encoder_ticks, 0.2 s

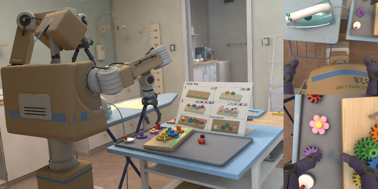R joints 109 20 -113 88 -70 9 -112, 470 -207 93, 13 0 -99, -2 -100 0, 36, tips 0 -26 146, 0 26 147. L joints 170 -2 -118 87 -63 79 -91, 276 69 413, 0 0 -100, 0 -100 0, 126, tips 0 75 146, 0 -74 147. Torso joints 439. Base. Camera -915 -992 489, 85 51 -15, 51 -86 -7
3287,2281,758,3047,1246,2154,779,36,0,-26,146,0,26,147,3979,2021,703,3039,1331,2942,1011,126,0,75,146,0,-74,147,439,0,0,2048

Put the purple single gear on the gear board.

3293,2228,758,3076,1262,2155,825,36,0,-27,146,0,26,146,3980,2021,703,3039,1331,2942,1010,126,0,75,146,0,-74,147,439,0,0,2048
